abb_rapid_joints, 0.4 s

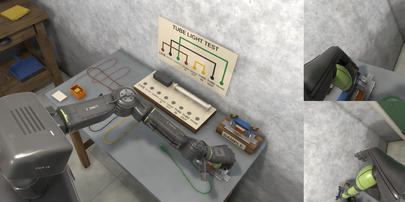R joints 3 41 45 133 -118 77 -75, 432 -392 374, 75 66 -7, 60 -72 -35, 96, tips 15 -12 123, 21 106 124, 4 106 125, -13 107 122, -28 104 102. L joints 81 9 -106 70 28 -39 79, 645 -60 81, 30 -11 -95, -88 35 -32, 0, tips 21 -44 80, 17 -51 126, 6 -44 75, -10 -40 66, -22 -39 60. Torso joints 449. Base. Camera 136 -351 1048, 32 58 -75, 88 -48 1
T_ROB_R: MoveAbsJ [3.0,41.4,44.9,132.8,-117.7,76.8,-74.9], vmax, fine, tool0;
T_ROB_R: g_MoveTo 96.0;
T_ROB_R: Set_thumb [15.0,-12.0,123.1];
T_ROB_R: Set_index [21.1,105.7,124.2];
T_ROB_R: Set_middle [4.0,106.3,125.3];
T_ROB_R: Set_ring [-12.5,106.7,121.6];
T_ROB_R: Set_little [-28.1,104.4,102.2];
T_ROB_L: MoveAbsJ [81.0,8.9,-106.2,69.7,28.0,-39.2,78.6], vmax, fine, tool0;
T_ROB_L: g_MoveTo 0.0;
T_ROB_L: Set_thumb [21.3,-44.0,80.2];
T_ROB_L: Set_index [16.6,-51.4,125.6];
T_ROB_L: Set_middle [6.4,-43.8,74.8];
T_ROB_L: Set_ring [-10.2,-40.4,66.3];
T_ROB_L: Set_little [-22.0,-38.7,59.8];
Set_torso [449.4];
Set_base [0.0,0.0,0.0];

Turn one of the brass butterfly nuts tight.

T_ROB_R: MoveAbsJ [3.1,41.5,44.6,132.9,-117.9,76.9,-74.6], vmax, fine, tool0;
T_ROB_L: MoveAbsJ [80.8,14.4,-105.5,76.5,25.4,-40.6,79.6], vmax, fine, tool0;
T_ROB_L: Set_thumb [21.3,-44.1,80.0];
T_ROB_L: Set_index [17.6,-46.4,123.5];
T_ROB_L: Set_middle [6.5,-43.8,74.7];
T_ROB_L: Set_ring [-10.2,-40.5,66.3];
T_ROB_L: Set_little [-21.9,-38.7,59.7];
Set_base [0.0,-0.1,0.0];
